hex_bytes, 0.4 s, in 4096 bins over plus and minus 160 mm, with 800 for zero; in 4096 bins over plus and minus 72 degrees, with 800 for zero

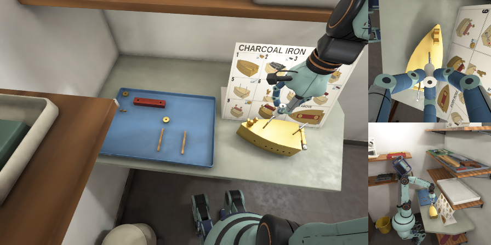R 295 384 288, 0 100 1, 46 -1 89, 14, tips 0 -15 146, 13 7 147, -13 8 146. Base. Head -7 59. Camera 597, 0 86 52, 100 0 0

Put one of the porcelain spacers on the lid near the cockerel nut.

8037FC8C47F2806800FFF800800800800800800800800800800800800800800
